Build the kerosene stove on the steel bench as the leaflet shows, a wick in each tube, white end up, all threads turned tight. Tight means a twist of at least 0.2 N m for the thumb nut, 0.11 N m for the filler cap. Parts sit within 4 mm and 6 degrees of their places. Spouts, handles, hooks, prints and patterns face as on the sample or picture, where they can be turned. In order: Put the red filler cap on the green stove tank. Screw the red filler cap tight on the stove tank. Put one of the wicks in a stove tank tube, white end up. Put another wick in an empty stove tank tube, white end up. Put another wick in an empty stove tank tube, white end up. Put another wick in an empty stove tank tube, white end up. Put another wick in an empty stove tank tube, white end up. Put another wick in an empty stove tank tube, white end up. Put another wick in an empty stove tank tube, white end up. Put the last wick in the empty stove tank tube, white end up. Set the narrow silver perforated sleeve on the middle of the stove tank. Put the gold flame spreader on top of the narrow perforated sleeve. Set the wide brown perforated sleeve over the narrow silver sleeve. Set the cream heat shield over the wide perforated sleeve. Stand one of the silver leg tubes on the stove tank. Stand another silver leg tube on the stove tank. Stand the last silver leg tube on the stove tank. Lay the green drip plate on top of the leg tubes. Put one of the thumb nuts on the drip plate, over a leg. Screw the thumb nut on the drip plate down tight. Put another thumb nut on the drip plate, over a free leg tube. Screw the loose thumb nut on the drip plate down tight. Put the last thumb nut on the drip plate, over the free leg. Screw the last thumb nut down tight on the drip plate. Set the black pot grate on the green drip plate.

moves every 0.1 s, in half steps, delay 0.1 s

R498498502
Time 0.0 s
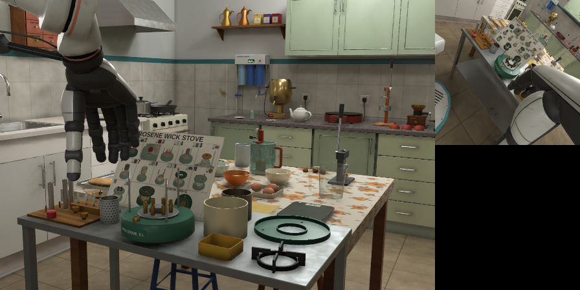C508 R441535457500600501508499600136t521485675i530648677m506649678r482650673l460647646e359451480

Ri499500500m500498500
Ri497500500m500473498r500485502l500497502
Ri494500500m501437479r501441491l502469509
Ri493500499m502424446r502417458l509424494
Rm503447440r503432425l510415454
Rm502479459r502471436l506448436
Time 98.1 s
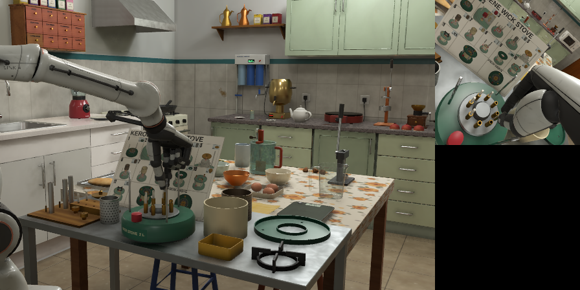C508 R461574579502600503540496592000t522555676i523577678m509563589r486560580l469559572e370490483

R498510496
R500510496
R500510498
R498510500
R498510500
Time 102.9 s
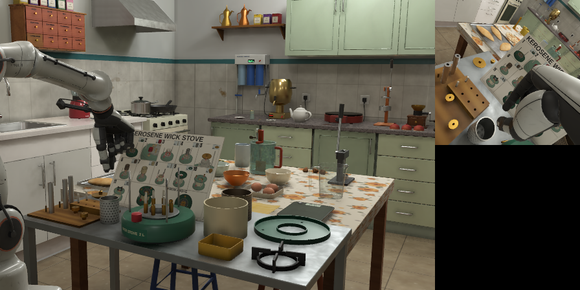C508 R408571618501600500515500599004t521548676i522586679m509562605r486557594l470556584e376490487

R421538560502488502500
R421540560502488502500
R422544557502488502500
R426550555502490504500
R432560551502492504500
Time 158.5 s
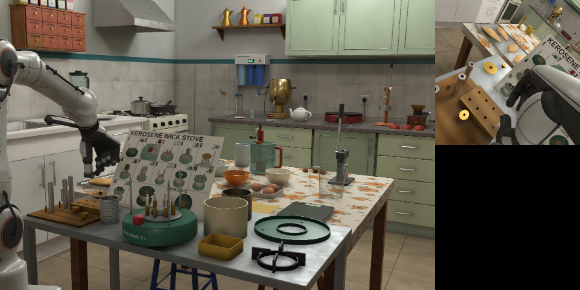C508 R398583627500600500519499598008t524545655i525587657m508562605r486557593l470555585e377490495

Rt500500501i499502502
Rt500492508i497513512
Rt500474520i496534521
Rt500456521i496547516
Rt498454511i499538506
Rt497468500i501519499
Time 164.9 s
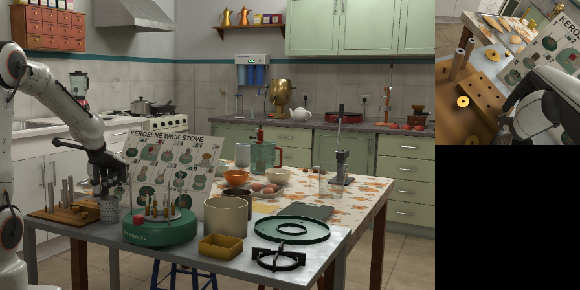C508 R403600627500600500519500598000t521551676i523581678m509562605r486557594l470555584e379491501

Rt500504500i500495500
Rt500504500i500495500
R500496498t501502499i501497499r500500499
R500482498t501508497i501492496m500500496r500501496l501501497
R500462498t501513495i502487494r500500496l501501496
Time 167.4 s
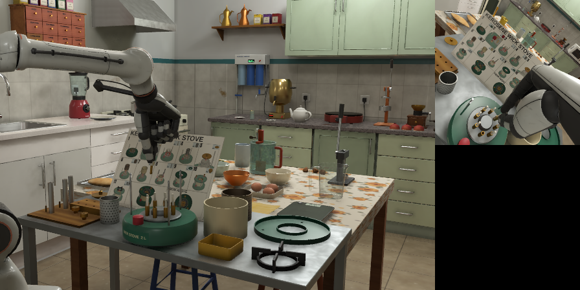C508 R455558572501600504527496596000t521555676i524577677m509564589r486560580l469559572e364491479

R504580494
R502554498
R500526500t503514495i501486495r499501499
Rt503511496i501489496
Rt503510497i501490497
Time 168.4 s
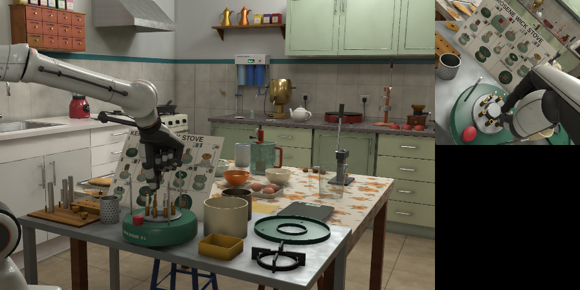C508 R456574572501600503527497596000t522554676i523577677m509564589r485561579l469559572e366491480

hold
R500500500t501507498i501494499
Ri501493498
Rt501507498i501492498
R500502500t501508497i501491497
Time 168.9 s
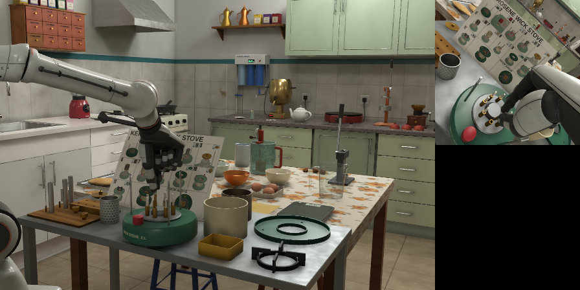C508 R456574572501600503527497596000t522555676i523578678m509564589r485561579l469559572e366491480

R500506498
R500510496t501509497i501490497
R500510496
R500510496t501510497
R500508498i502490496
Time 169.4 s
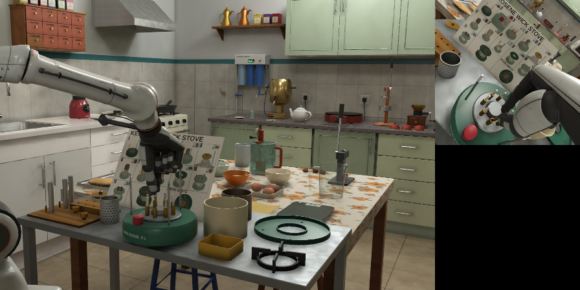C508 R456576571501600503527497596000t522555676i523577678m509564589r485561579l469559572e366491480

R500506500i502489496
R500506500t501511497
R500508500
R498510500
R500500500t501514496i502486495
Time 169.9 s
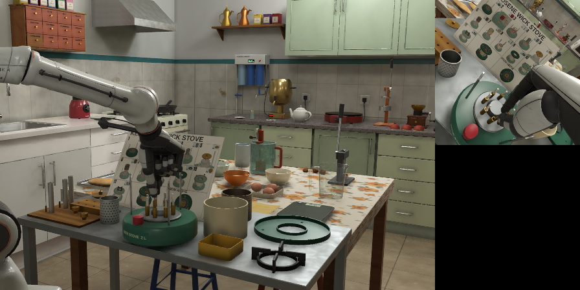C508 R456577571501600503527497596000t522555676i523577678m509564589r485561579l469559572e366491481

Ri502485495
Rt502514495
hold
hold
hold
R498498498
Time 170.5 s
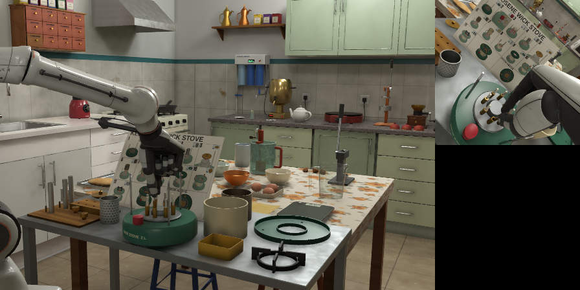C508 R456577571501600503527497596000t522555676i523577678m509564589r485561579l469559572e366491481

R498494498
R496494502
R496496504
R496498502
hold
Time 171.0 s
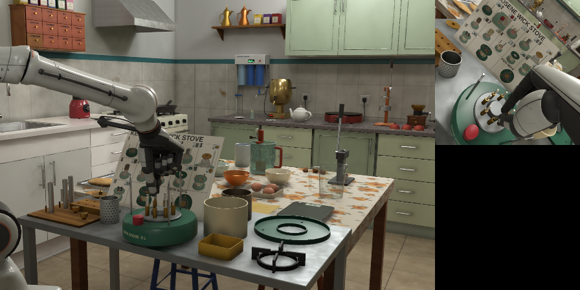C508 R455577571501600503527497596000t522555676i523577678m509564589r485561579l469559572e366491480

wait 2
R500500500
R500500502
R500502502
R500506502
R500508500
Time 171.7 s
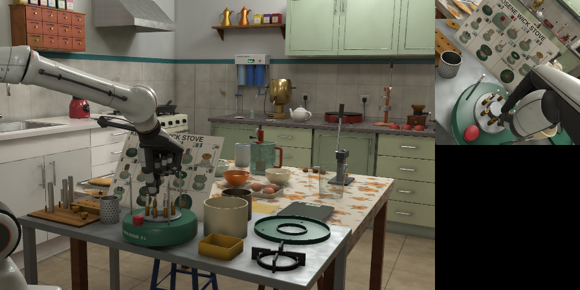C508 R455577572501600503527497596000t522555676i523577678m509564589r485561579l469559572e366491480

R500510500
R500510498
R498512498
R498514498
R498514500
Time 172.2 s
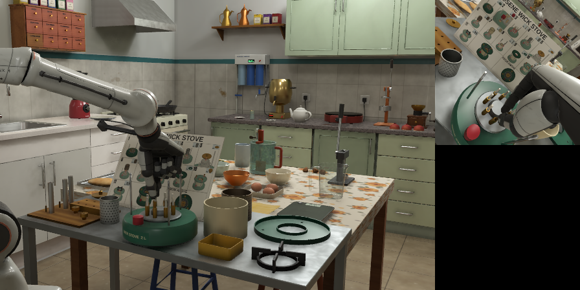C508 R455580572501600503527497596000t522555676i523577678m509564589r485561579l469559572e366491481

R500500500
hold
Rt501514495i503484494
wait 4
R500500500
R498504500
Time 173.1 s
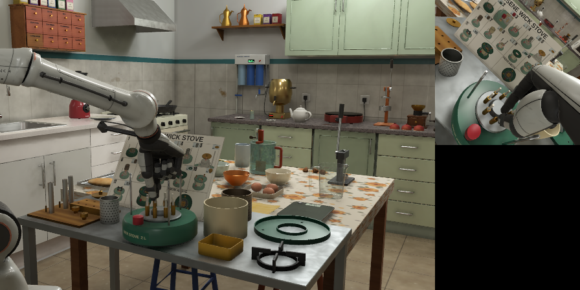C508 R455580572501600503527497596000t522555676i524576678m509564589r485561579l469559572e367491481

R498508498t501512496i502487495
R498512498t501507498i501492497
R500516498t501510497i501490496
R500518498t501512497i501488496
R498518498t502514496i502487495
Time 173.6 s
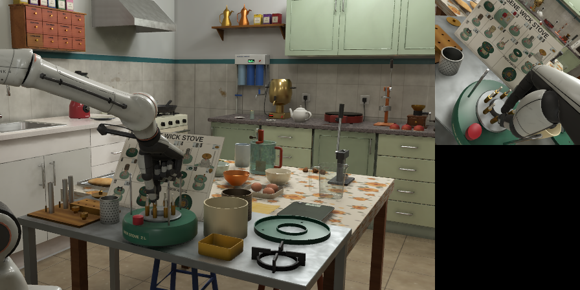C508 R455582572501600503527497596000t521554676i523576678m509564589r485561579l469559572e367491481

R498516500t502515495i503485494
R498516500
R498518498
R500518498
hold
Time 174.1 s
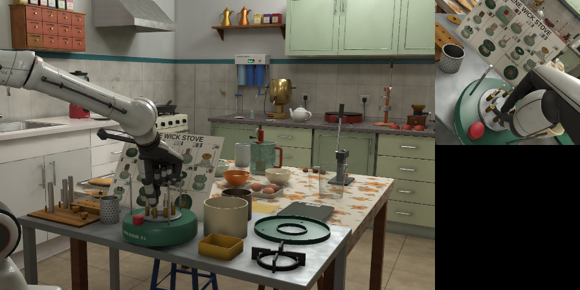C508 R455585572501600503527497596000t521555676i524576678m509564589r485561579l469559572e368490481

hold
R500510500t502512496i501488496
Rt501504499i501496499
R500508498t500499500i500501500
R500502498t500499500i500501500
R500482500t500498500i500502500
R498456500t500498500i500502500
R494426504t500495500i499505500m500500502r500499501l500499501
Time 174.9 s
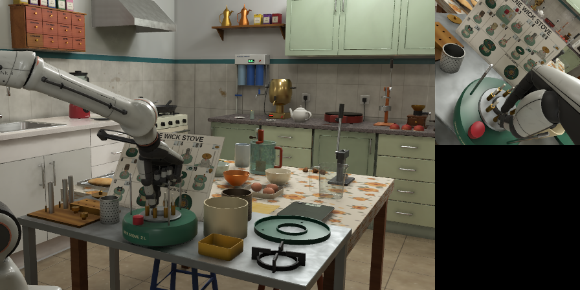C508 R455583572501600503528497596000t521552676i524578678m509564589r485561579l469559572e367491481

R486410511t500490500i498512500m500499507r500500505l501498505
R473408525t500485500i498516500m500499505r500498505l500498504
R460420540t500483500i498518500m500499509r500498509l501498507
R444440555498502502500t500482500i499518500m500501506l500499505
R435462563498504502500t500482500i499518500m500502505r500500505l501500504
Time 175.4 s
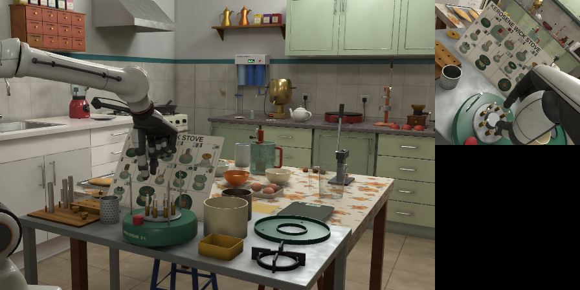C508 R448561578501600503528497596025t521534676i522599678m509562598r486558588l469556579e364491476

R429482569t500487500i500514500m500500503r500500503l501500502
R427492571500502500500m500498505r500500503l501500502
R425500571500504502500l501500502
R427506571r500499502l501500502
R429520569502502502500l501499501
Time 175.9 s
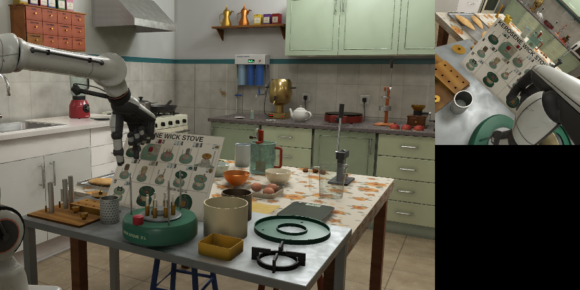C508 R428558597501600500531500595049t521518676i521615678m509562605r486558593l470556583e369491475

R435538565502502502500l500499501
R446562552500502502500
R460582538
R477594521
R490594508
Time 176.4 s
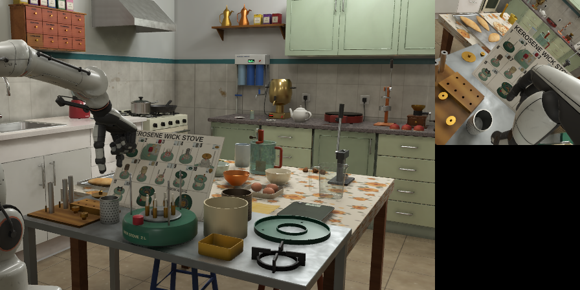C508 R414572611501600499533501594049t521518676i522615678m509562605r486557594l469555585e374490483

R498576500
R502554498
R502528498
R502508498
hold
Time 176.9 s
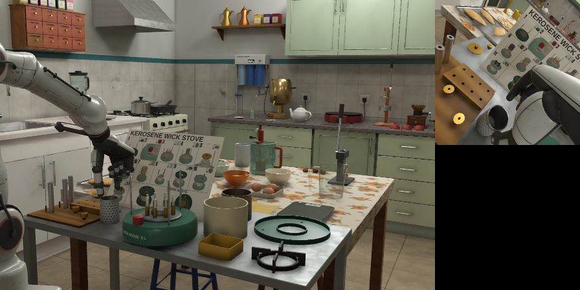C508 R413587612500600500533500594049t521518676i522615678m509562605r486557594l469555585e375490486

hold
R502500498
hold
R502508498
R502526500
R502538500
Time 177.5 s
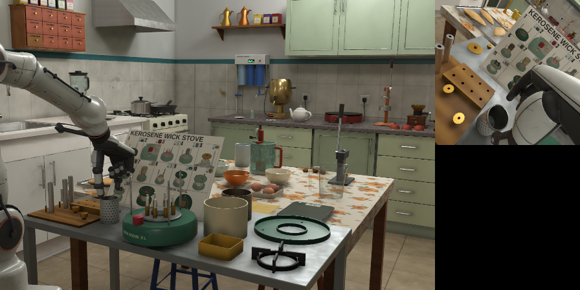C508 R413589612500600500533500594049t521518676i522615678m509562605r486557594l469555585e376490486

R502540500
R502528500
hold
R500500498
hold
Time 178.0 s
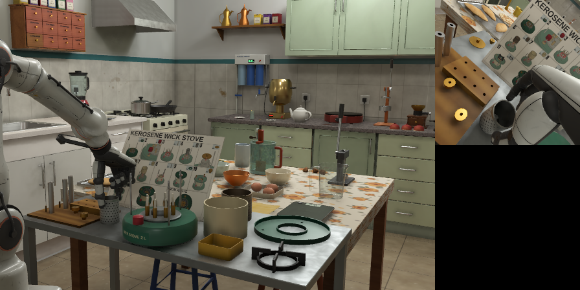C508 R413596612500600500533500594049t521518676i522615678m509562605r486557594l469555585e377490489

hold
Rt500505500i500495500
hold
Rt500505500i500495500
Rt500504500i500495500
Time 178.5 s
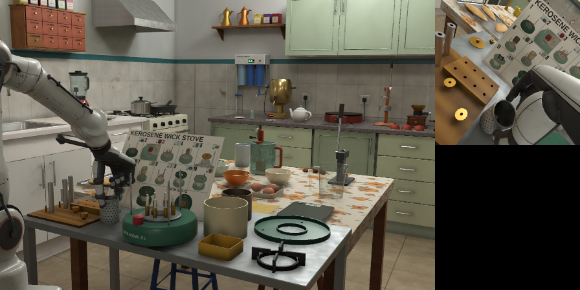C508 R413596612500600500533500594042t521522676i522611678m509562605r486557594l469555585e376490489

Rt500504500i500495500
Rt500504500i500495500
Rt500504500i500495500
Rt500502500i500498500
Rt501507499i501493499m500500497r500501497l501501498
Rt501513498i501488498m500499495r500500496l501501496
Rt501515498i501486498r500500496
